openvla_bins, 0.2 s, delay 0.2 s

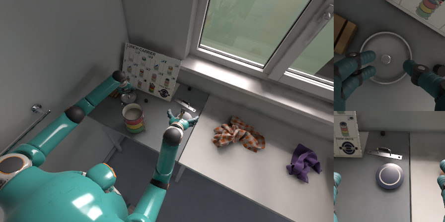R 82 23 860, 26 -34 90, 94 30 -16, 126, tips 0 -75 145, 12 74 146, -12 74 147. L -268 -136 1140, -3 21 98, 100 -3 3, 36, tips 0 27 145, 12 -26 147, -12 -26 147. Base. Camera 997, 4 -53 -85

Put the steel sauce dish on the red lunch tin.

128 128 128 128 128 128 255 128 128 128 128 128 128 128 128 128 126 132 137 128 128 128 73 128 128 128 128 128 128 128 128 128 128 128 128
